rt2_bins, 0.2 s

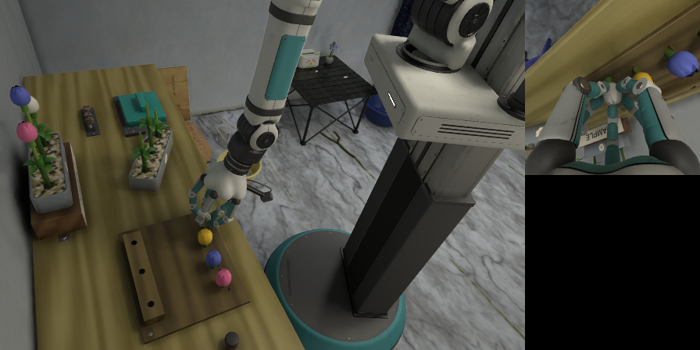R 527 216 56, 38 18 -91, 80 43 42, 28, tips 0 -21 147, 21 -7 147, 13 18 147, -13 19 147, -22 -7 147. Camera 480 760 718, -9 -72 -69, -99 1 12

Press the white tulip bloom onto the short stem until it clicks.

0 128 128 131 128 128 128 211 128 125 128 130 127 127 130 130 128 126 130 128 130 129 128
